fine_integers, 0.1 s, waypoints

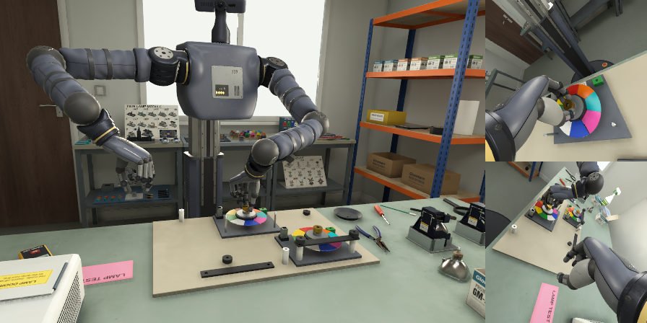R 401 -376 188, 0 0 -100, 34 94 0, 14, tips 15 27 124, 15 68 125, 6 44 74, -10 40 66, -21 39 60. L 373 -44 76, 1 -1 -100, 100 2 1, 19, tips 18 -31 124, 23 -65 125, 6 -65 126, -9 -40 60, -21 -39 54. Base. Camera 1148 -489 444, -85 47 -24, 47 88 3
40103,-37624,18775,5368,30944,20,1421,1501,2654,12448,1528,6757,12526,624,4392,7420,-988,4005,6580,-2130,3860,5990,37282,-4375,7632,21846,22391,-24,1933,1789,-3090,12409,2337,-6508,12500,566,-6539,12551,-943,-3982,5988,-2122,-3936,5389,0,0,0

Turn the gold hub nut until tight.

40112,-37623,18781,5367,30945,26,1380,1511,2723,12461,1490,6769,12536,604,4325,7366,-990,4008,6591,-2071,3865,5915,37231,-4318,7659,22731,21688,45,2213,1767,-2947,12405,2340,-6648,12499,565,-6698,12546,-956,-4012,6020,-2098,-3940,5450,1,1,8
